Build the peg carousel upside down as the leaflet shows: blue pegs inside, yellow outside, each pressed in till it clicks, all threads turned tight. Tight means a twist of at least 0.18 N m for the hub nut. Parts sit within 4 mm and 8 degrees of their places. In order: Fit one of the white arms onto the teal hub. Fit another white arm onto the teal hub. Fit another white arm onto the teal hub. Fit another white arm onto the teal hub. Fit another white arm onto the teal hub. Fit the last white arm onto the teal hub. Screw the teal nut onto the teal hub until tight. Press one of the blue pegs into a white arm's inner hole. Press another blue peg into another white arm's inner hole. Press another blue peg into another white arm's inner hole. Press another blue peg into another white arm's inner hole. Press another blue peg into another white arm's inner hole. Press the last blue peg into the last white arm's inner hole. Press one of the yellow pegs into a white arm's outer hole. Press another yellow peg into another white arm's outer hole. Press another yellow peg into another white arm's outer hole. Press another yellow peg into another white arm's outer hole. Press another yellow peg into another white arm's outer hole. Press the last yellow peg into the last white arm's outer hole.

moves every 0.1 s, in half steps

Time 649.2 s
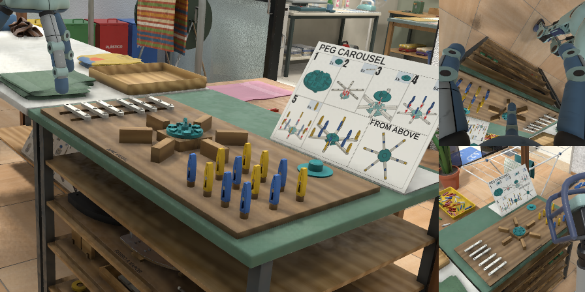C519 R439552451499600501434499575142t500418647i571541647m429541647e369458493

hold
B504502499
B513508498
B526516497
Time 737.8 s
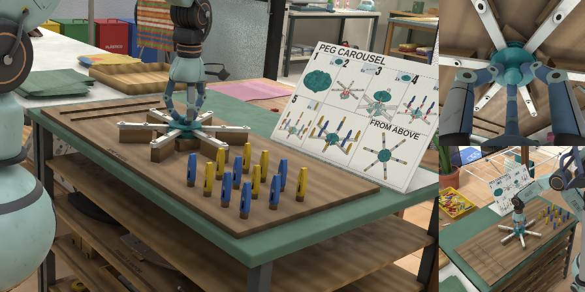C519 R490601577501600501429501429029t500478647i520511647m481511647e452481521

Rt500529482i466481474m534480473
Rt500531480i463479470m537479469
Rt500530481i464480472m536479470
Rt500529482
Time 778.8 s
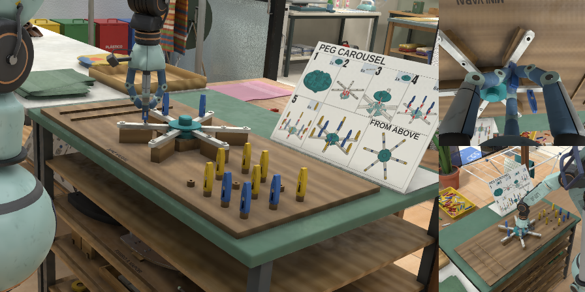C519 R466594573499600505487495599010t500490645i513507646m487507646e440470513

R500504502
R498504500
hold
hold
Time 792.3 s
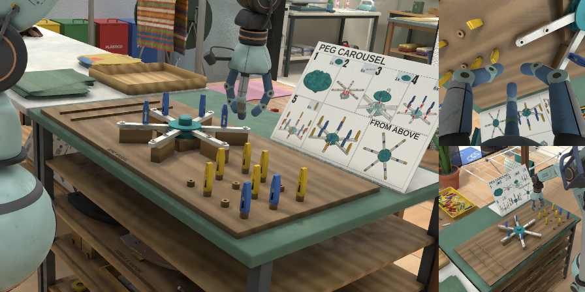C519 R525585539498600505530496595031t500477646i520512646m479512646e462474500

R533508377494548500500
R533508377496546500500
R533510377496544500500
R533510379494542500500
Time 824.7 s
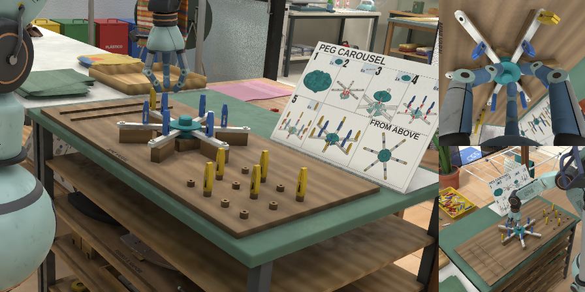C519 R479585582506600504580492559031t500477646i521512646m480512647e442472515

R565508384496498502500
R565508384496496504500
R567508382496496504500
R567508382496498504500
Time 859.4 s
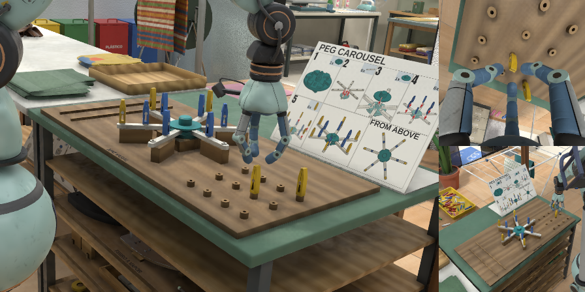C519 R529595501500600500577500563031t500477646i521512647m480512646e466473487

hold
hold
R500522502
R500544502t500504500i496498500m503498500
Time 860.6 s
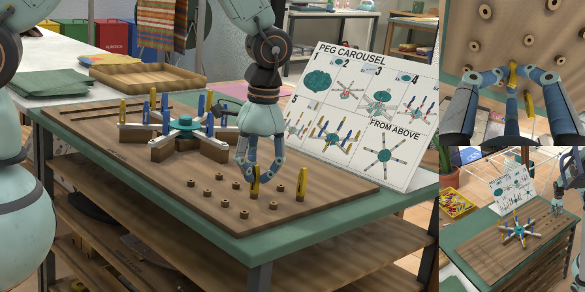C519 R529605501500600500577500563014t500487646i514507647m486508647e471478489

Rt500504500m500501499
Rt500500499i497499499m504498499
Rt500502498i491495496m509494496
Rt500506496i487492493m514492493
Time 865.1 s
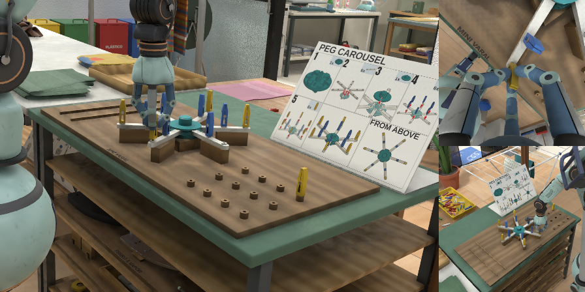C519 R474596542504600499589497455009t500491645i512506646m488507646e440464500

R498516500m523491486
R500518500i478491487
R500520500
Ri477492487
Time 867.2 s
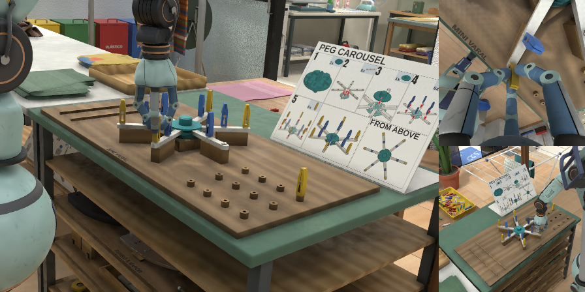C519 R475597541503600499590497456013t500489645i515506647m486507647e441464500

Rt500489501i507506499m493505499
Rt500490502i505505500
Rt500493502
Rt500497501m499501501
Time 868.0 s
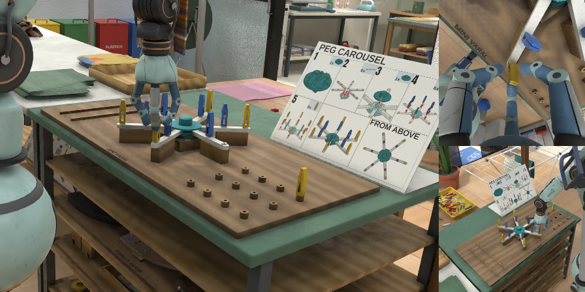C519 R476593541503600499590497456031t500477646i521511646m480512647e440463499

R524442487498494500500
R549440473498486500500
R577466460498474502500
R601494451498464502500
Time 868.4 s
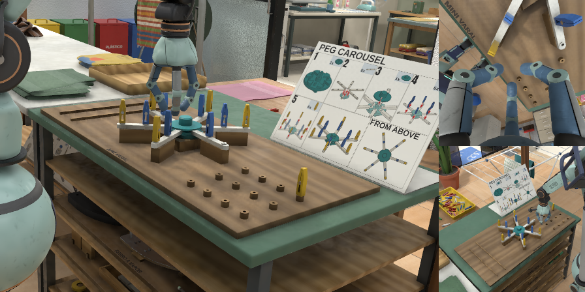C519 R488584535502600499595497469031t500477646i521511646m480512647e438461493

R611508447498456502500
R612508445498450500500
R610508443498446500500
R608508443498446500500
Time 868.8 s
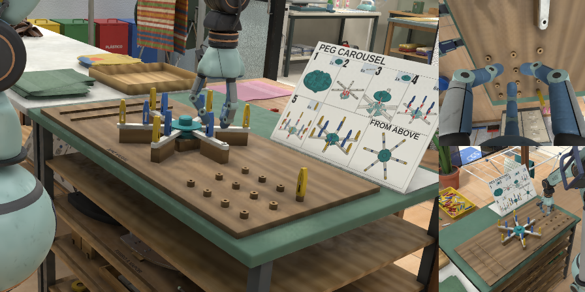C519 R512585523501600500600499506031t500477646i521511646m480512647e450465493

R612510443498446498500
R612510443498444498500
R610508445498448500500
R609508447498452500500
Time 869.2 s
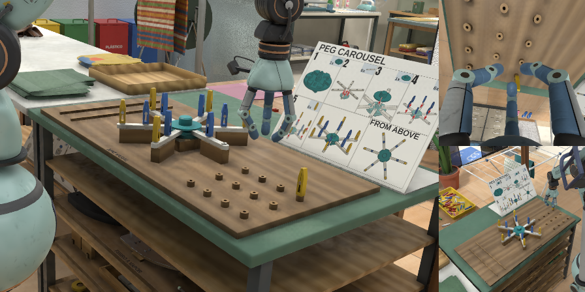C519 R536587510500600500590500544031t500477646i521511646m480512647e465473491

R601514449500458500500
R587522456500466498500
R557532472498480498500
R526538489498490498500
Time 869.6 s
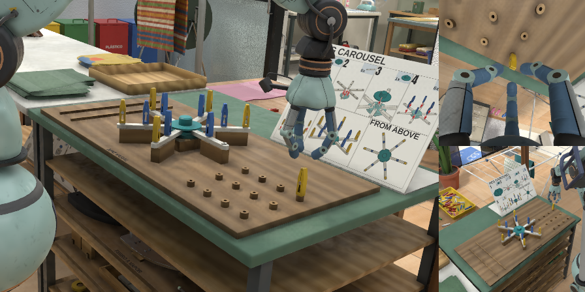C519 R552593502499600500578501562031t500477646i521511646m480512647e478483488

R506526498
R500510500
hold
hold
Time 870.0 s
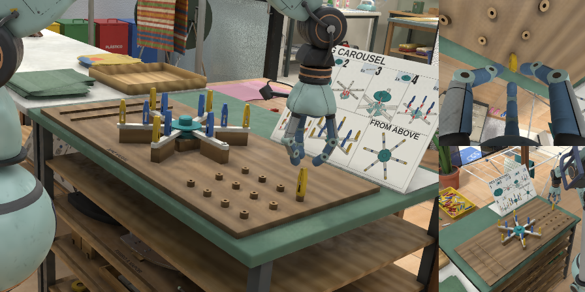C519 R552595502500600500578500563031t500477646i521511646m480512647e479485488

R500522502
R500544502t500503500i497499500m503498499
R500550500t500503499i496498499m505497498
R502542500t500504501i497498501m504497500
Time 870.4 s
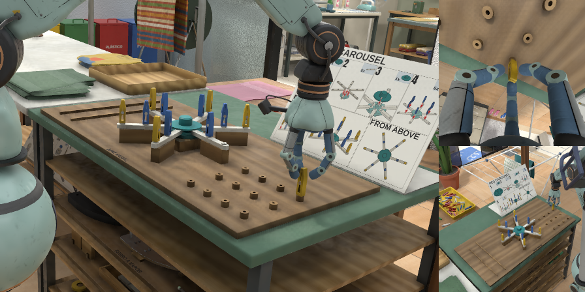C519 R552604502500600500578500563025t500479646i518510646m483510646e482488489

R500526500t500504501i497498501m503498501
Ri497498501m503498501
Rt500506500i495497500m505498500
Rt500506500i495497500m505497500
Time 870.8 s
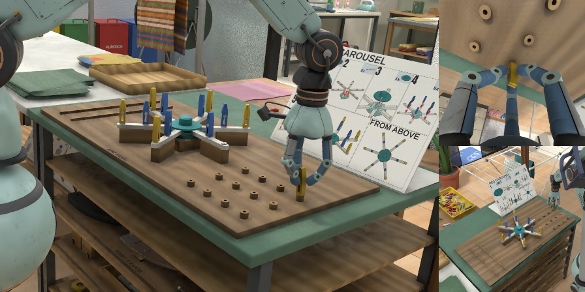C519 R552606502500600500578500563016t500485647i515508647m486508647e483490489

Rt500506500i497499500m501500500
Rt500506500i499500499
Rt500503498i494497497m506497497
Rt500505496i489494494m512493494
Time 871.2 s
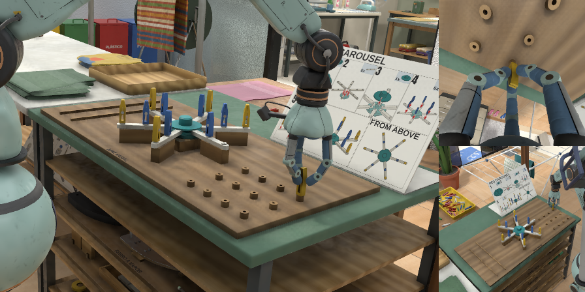C519 R552606502500600500578500563012t500489647i514507647m486508647e483490489

Rt500507495i485491492m516491491
Rt500509495i485493492
Rm515493492
Rt500508496
hold
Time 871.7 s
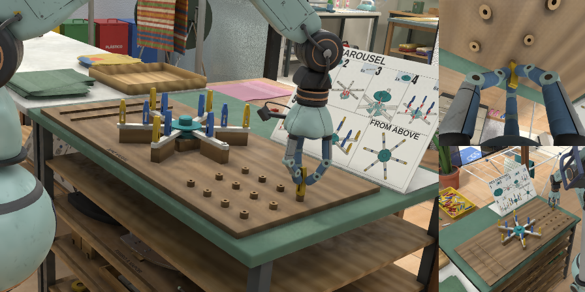C519 R552606502500600500578500563010t500490646i513506647m487506647e483490489

R500496500
R500476500
R500450500
R496420504
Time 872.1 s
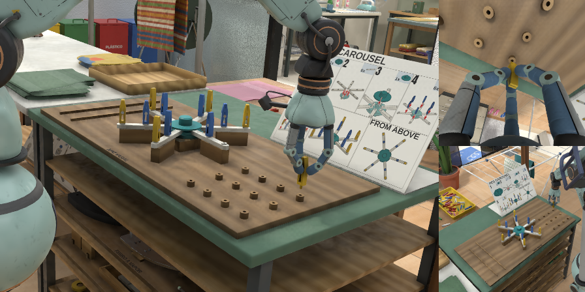C519 R552598502500600500578500563010t500490646i513506647m487506647e481487489

R488402514
R459420545i485495492m515494492
R430456578
R415482598500498502500
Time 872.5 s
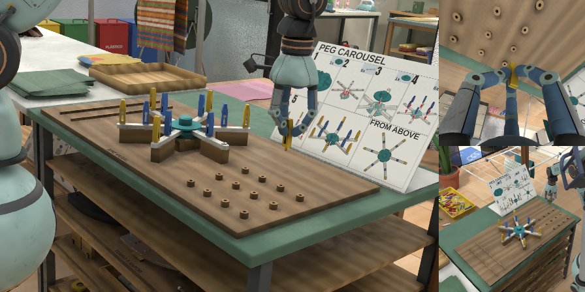C519 R541584514501600500578500563010t500490646i513506647m487506647e470477491

R411496604
R411502602
R411502602
R417506596
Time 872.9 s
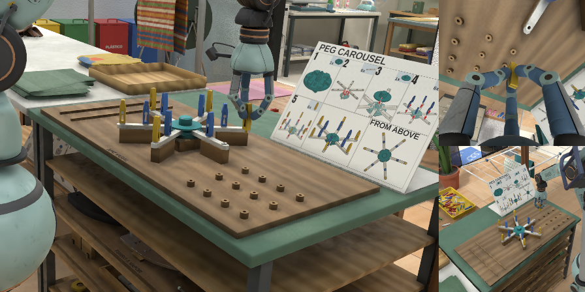C519 R522584536500600499577500564010t500490646i513506647m487506647e460473499

R428514584
R453526555i485496493m516495492
R475536527
R492526510
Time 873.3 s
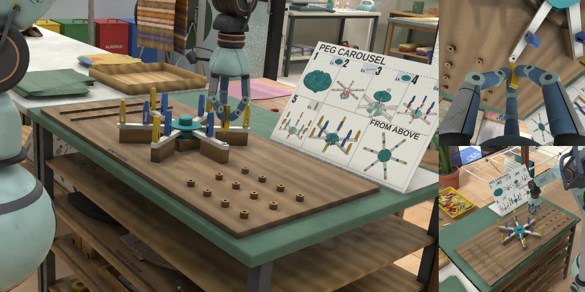C519 R513589546500600499577500564010t500490646i513507647m487507647e458474504

hold
R500500500502500500500
R500500498
hold
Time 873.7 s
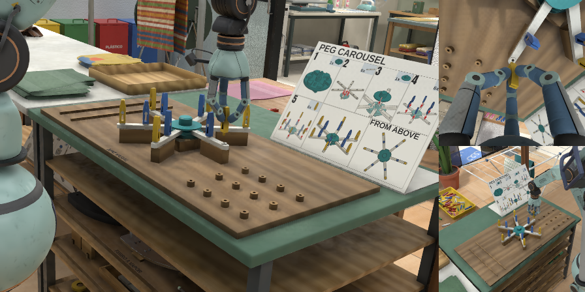C519 R513590546500600500577500564010t500490646i513507647m487507647e458474505

hold
hold
R500512500504502500500
R500522502508504498500
R502520500
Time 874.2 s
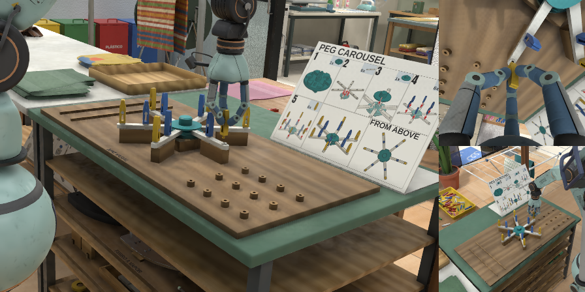C519 R513592547500600503578498562010t500490646i513507647m487507647e459474505

R500512500
R500508500t500506497i484496492
R502506500
R504504500
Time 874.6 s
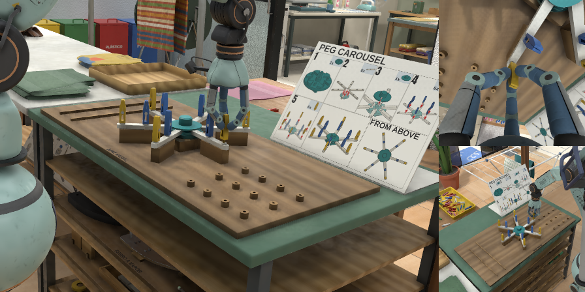C519 R514594547501600504578497562010t500490646i513507647m487507647e459475505

R502506498
R500508498
R500508500
hold
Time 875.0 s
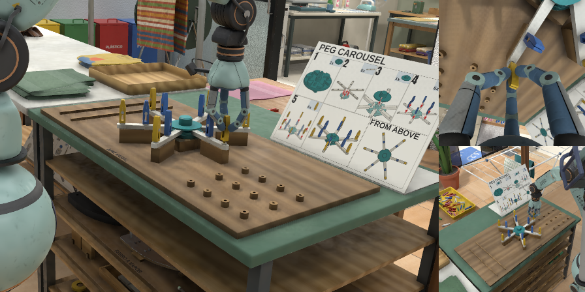C519 R514595547501600504578497562010t500490646i513507647m487507647e460475505

hold
hold
R498510498502500498500t500510495i478492488m523492487
R496514498502500496500t500512494i476492486m525491485
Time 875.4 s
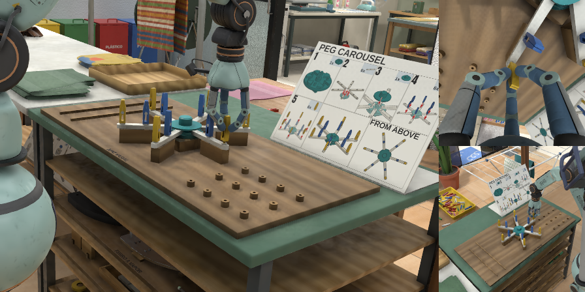C519 R514595547502600505578496562009t500491645i513507647m487507647e460475505

R496516498502500496500i476491486
R498518500i476492486
R500520500
R500518500m524491485
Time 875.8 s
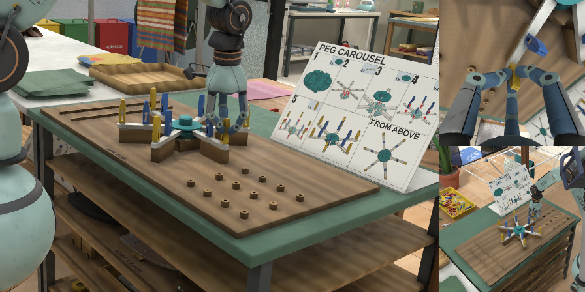C519 R514597547504600506578493562009t500492645i512507646m488507647e460475505

hold
Rt500512493i479487487m521487487
hold
hold
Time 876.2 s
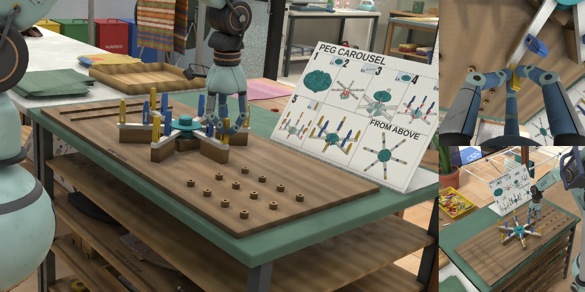C519 R514598546504600506578493562007t500493644i513505646m488505646e460475505

R500504500i478490487m522490487
R500498500
R498498500
R498498498
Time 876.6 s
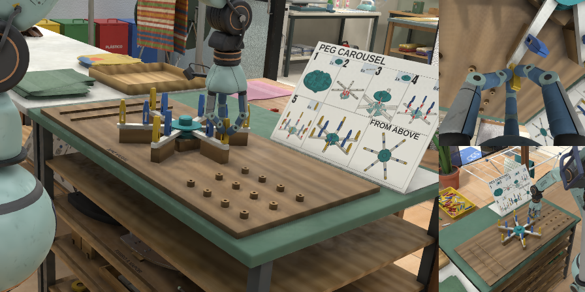C519 R513597546504600505578494562007t500493644i513505647m488505646e459475505

R496498496
R496500496i477491486m523491486
hold
hold
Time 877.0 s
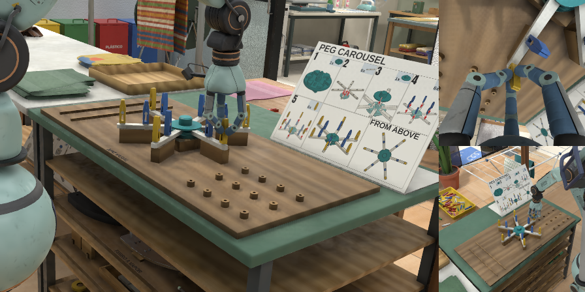C519 R513597546504600505578494562008t500493644i513506647m487506647e459475505

hold
Rt500508496i482493490m518493490
Rt500503499i494497497m506498497
Rt500499500i501500500m499500500
Rt500497500i503502500m498501500
Rt500495500i504502500m496502500
Rt500486501i508506499m492506499
Ri505504500m494505500
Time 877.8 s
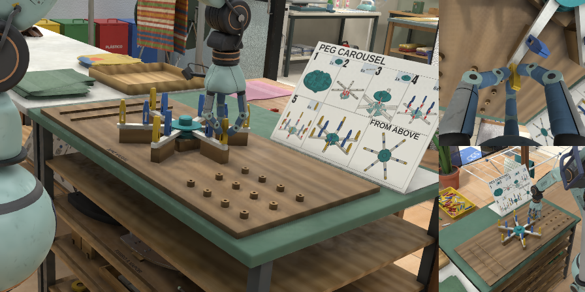C519 R513597546504600505578494562019t500486645i518509647m483508647e459474505

Rt500491501i503503500m497504500
Rt500497501
hold
R498496500
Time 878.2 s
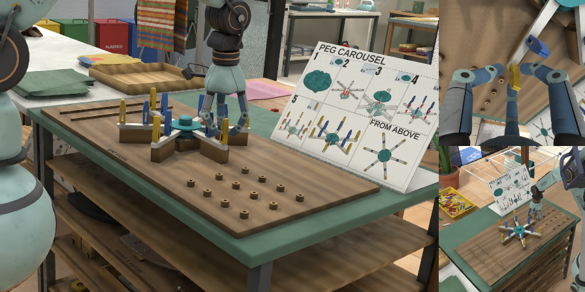C519 R513597546504600505578494562031t500477646i520511647m480512647e459475505

R498478500
R500456500
R498432498498500502500
R492412494t500494500i505503500m495503500
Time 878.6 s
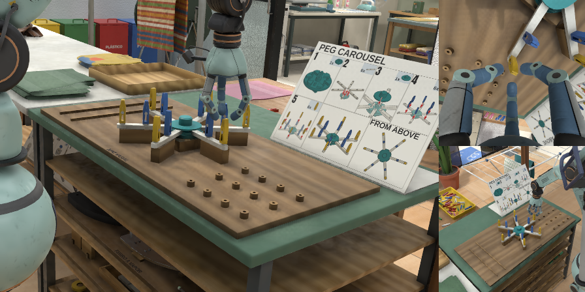C519 R512585545503600505578495562031t500477646i521512647m480512647e455471502

R476404483496500502500t500482500i515509500m485509500
R459404469496500504500
R443416456496500504500
R431428446494500504500
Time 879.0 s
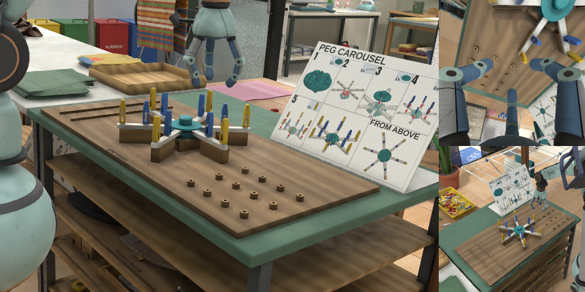C519 R503566538502600502578497562064t500459646i534520647m466520647e442462492

R429440446i502501500
R435448450496500504500m499500500
R449460461
R465472473
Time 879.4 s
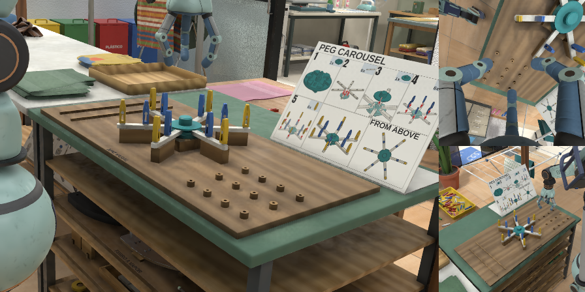C519 R490555528501600501578499562066t500459646i535520647m465521647e427456481

R482488488
hold
R500500500
hold
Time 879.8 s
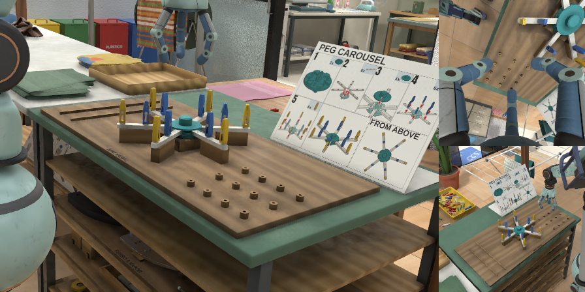C519 R489554528500600500578500562066t500459646i536521647m465521647e425456479

R498504502t500506500i495497500m505497500
R490520512t500512500i489494500m510494500
R481540522500504500500t500512500i489494500m510494500
R475556529500520500500t500512500i489494500m510494500
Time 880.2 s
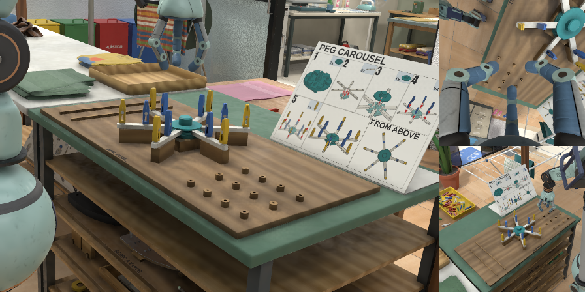C519 R486561531500600500580500560044t500471646i526515647m474515647e426456481

R471560533500538500500t500502500i496498499m504498499
R473554529502554500500t500506498i492495497m508495497
R479546523502564500500t500501499i498499499m502499499
R479542521502570500500t500505499i495497499m505497499
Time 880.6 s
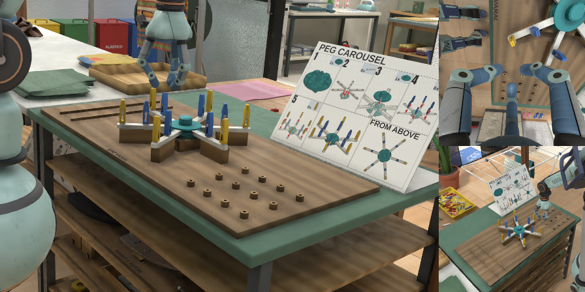C519 R480572537500600499598500521031t500476645i520511645m480512645e431457486

R481540522502570500500t500500502i501500502m500500502
R481544522502570500500t500501500i498499500m502499500
R481550522502568500500t500498501i502501501m498501501
R486564516502552502500t500499500
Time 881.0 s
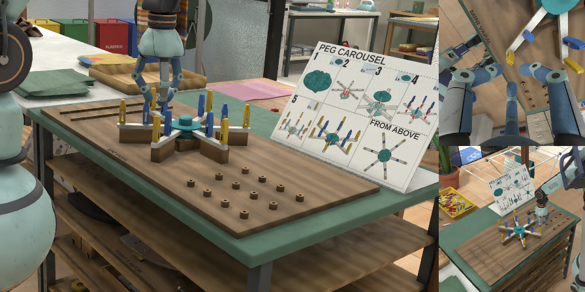C519 R477582541500600500596500472030t500476646i519511646m480511646e434459491

R492576510502532502500m499501501
R498572504500516500500
R500556500t500504500i496498500m504498500
R498532500
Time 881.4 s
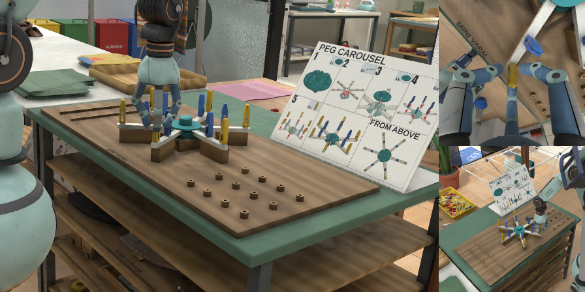C519 R476596542500600499592500461028t500478646i519511646m481511647e441464500

Rt500504500i496498500m504497500
Rt500504500i496498500m504497500
Rt500504500i496498500m504497500
Rt500504500i496497500m505498500
